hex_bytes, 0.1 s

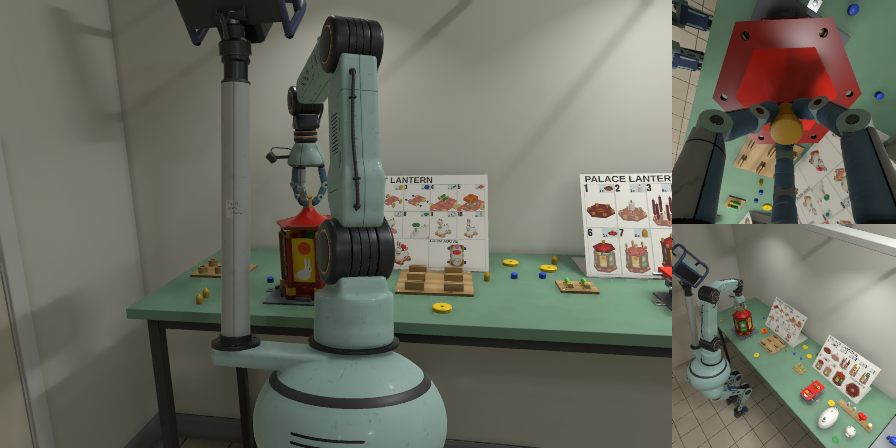R -83 225 1315, -2 100 -2, 24 3 97, 15, tips 0 -13 146, 15 8 146, -14 9 146. Base. Camera 1274, -1 21 98, 100 4 0

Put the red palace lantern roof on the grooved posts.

809800822800800800FE5800800800800800800800800800800800800
